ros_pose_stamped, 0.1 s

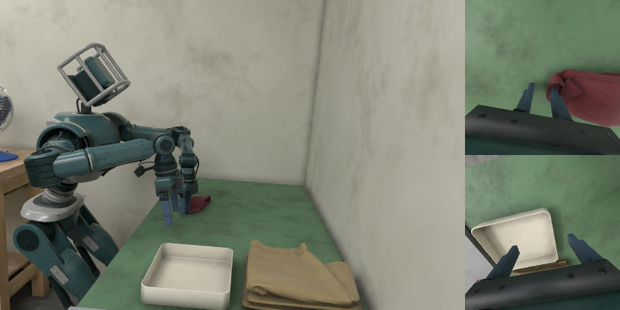R 444 -388 158, 17 1 -98, 1 100 1, 97. L 426 20 22, -1 0 -100, 32 95 0, 31. Base. Camera 621 -1413 551, -1 98 -20, 100 3 7
right_pose: {position: {x: 0.4442, y: -0.3882, z: 0.1582}, orientation: {x: 0.005, y: 0.996, z: 0.003, w: 0.088}}
right_gripper: {position: 0.0972}
left_pose: {position: {x: 0.4259, y: 0.0201, z: 0.0221}, orientation: {x: -0.162, y: -0.987, z: 0.001, w: 0.005}}
left_gripper: {position: 0.0311}
base: {forward: 0.0000, left: 0.0000, turn_left: 0.000}

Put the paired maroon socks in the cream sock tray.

left_pose: {position: {x: 0.4232, y: 0.0120, z: 0.0216}, orientation: {x: -0.162, y: -0.987, z: 0.001, w: 0.004}}
base: {forward: 0.0000, left: -0.0002, turn_left: 0.000}
